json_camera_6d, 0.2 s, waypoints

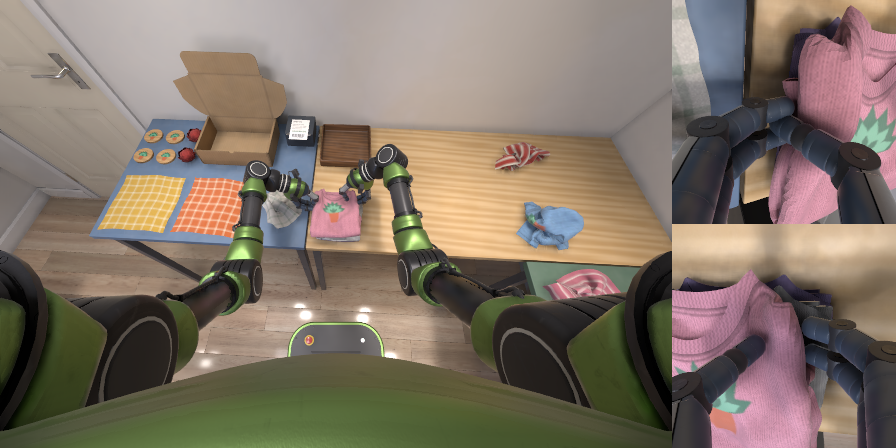R 64 -94 939, -14 45 88, 99 7 12, 27, tips 0 -23 146, 12 22 147, -12 21 147. L -88 -68 938, 42 42 81, 91 -19 -38, 0, tips 0 -2 141, 12 -1 144, -12 -1 144. Base. Head 0 63. Camera 852, 0 -45 -89
{"right": {"position": [0.064, -0.094, 0.939], "rotation": [0.006, -0.892, 0.452, 0.990, 0.069, 0.123], "gripper": 0.027, "thumb": [0.000, -0.023, 0.146], "index": [0.012, 0.022, 0.147], "middle": [-0.012, 0.021, 0.147]}, "left": {"position": [-0.088, -0.068, 0.938], "rotation": [0.002, -0.889, 0.458, 0.906, -0.192, -0.377], "gripper": 0.000, "thumb": [0.000, -0.002, 0.141], "index": [0.012, -0.001, 0.144], "middle": [-0.012, -0.001, 0.144]}, "base": [0.000, 0.000, 0.000], "head": [0.001, 1.099]}

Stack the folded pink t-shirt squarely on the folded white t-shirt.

{"right": {"position": [0.060, -0.093, 0.941], "rotation": [0.007, -0.891, 0.453, 0.990, 0.070, 0.123], "gripper": 0.018, "thumb": [0.000, -0.017, 0.146], "index": [0.012, 0.017, 0.147], "middle": [-0.012, 0.016, 0.147]}, "left": {"position": [-0.088, -0.068, 0.938], "rotation": [0.003, -0.893, 0.450, 0.906, -0.188, -0.379], "gripper": 0.000, "thumb": [0.000, -0.021, 0.127], "index": [0.012, 0.016, 0.134], "middle": [-0.012, 0.017, 0.134]}, "base": [-0.001, 0.001, 0.000], "head": [0.008, 1.099]}
